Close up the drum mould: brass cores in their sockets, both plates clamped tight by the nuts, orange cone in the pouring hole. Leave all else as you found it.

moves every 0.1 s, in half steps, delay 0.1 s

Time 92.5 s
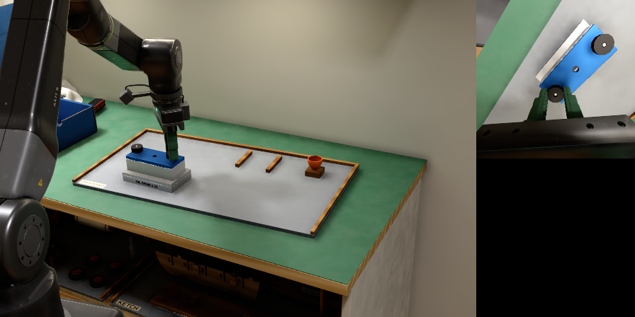C526 R454659579500600500472500596025e422542514

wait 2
R499502498500546500500
R499502498500594500500
R499502498500614500500
R499502498500614500500
R499502498500614500500
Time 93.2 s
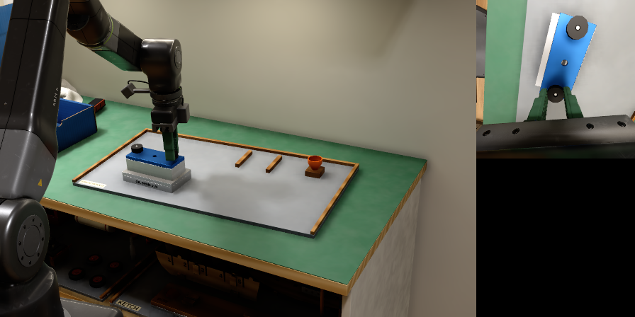C526 R454659579500600500525500597025e422542514

R499502498501616502500
R499502498501616502500
R500502500500616503500
R500502500500616503500
R500502500501616502500
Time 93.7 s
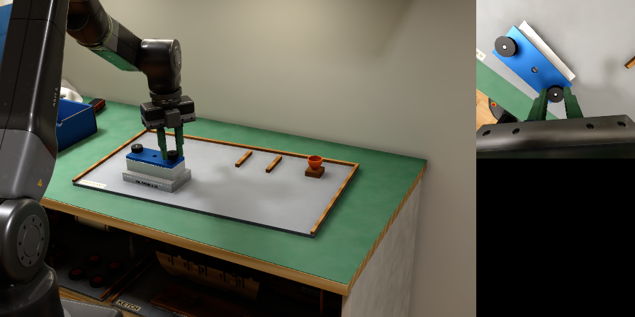C526 R454659579501600500593499537025e422542514

R500502500500616500500
R500502500500616500500
R500502500501616502500
R500502500501616502500
R500502500501616502500
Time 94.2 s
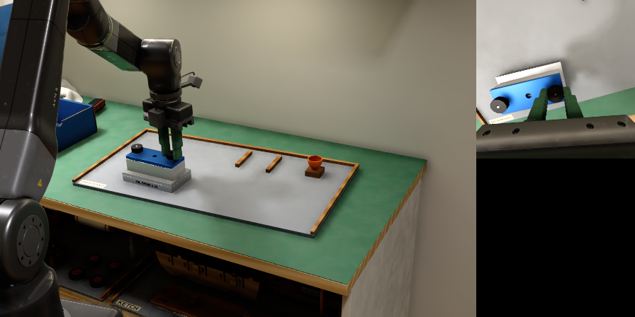C526 R454659579500600499578499438025e422542514

R500502500501616502500
R500502500501616502500
R500502500502616499500
R502504499502616499500
R502504499503616500500
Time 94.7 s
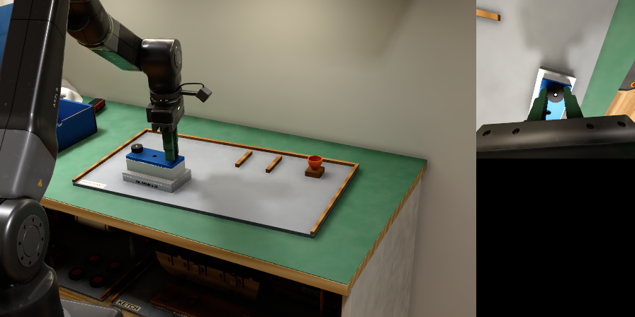C526 R454659579500600499474499403025e422542514

R500504497501616502500
R500504497500616500500
R500504497500616500500
R499504498500608500510
R499504498500570500509
